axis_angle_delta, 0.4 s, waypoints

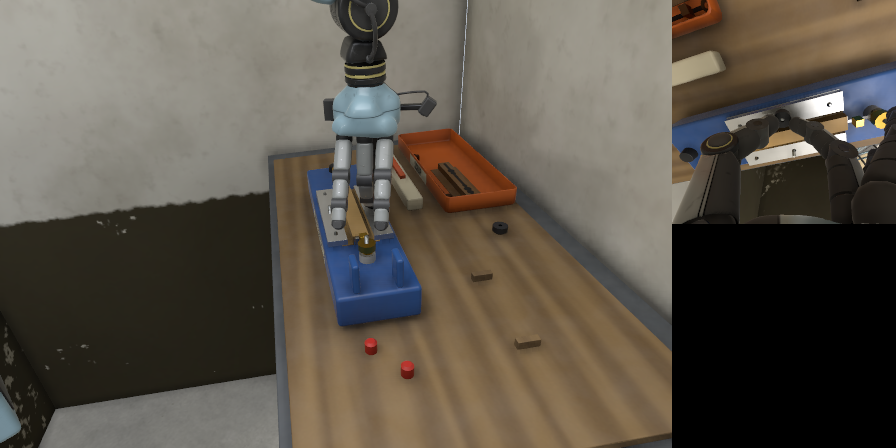R 702 -10 110, 0 0 -100, -81 -59 0, 12, tips 0 -19 176, 30 124 157, 0 17 178, -30 125 157. Camera 197 -488 455, 57 65 -50, 72 -69 -7

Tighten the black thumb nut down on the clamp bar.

position: 0.1 0.0 -0.4; rotation: -0.01 0.00 -1.00 38.5; gripper: 1.4; thumb: 0.0 -0.3 0.1; index: 0.0 0.0 0.0; middle: 0.0 -0.2 0.0; ring: 0.0 0.0 0.1
